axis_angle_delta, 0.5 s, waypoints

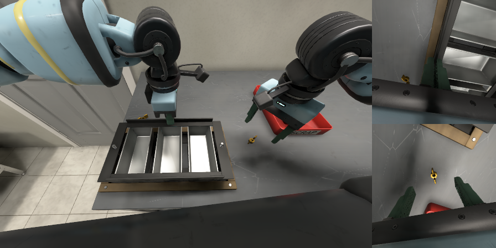R 388 -242 77, -1 0 -100, 86 51 0, 76. L 447 13 77, 0 0 -100, -100 8 0, 4. Base. Head -6 53. Camera 212 -8 364, 60 -6 -80, -11 -99 0

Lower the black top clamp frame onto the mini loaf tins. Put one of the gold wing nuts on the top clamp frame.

right gripper: 3.5
left position: 0.0 0.0 -0.1; rotation: -0.10 -0.99 0.00 0.6; gripper: 3.0
base: 0.0 0.0 0.0
head: 0.1 0.0
